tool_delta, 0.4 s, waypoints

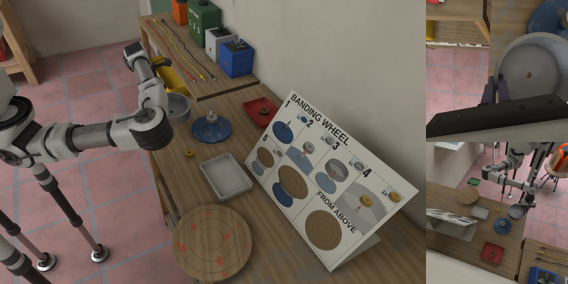R -205 669 911, 21 96 20, 67 0 -74, 7. Base. Camera 766, 0 71 71, 100 0 0

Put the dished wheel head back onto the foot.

R616611476494500517493 B500500500
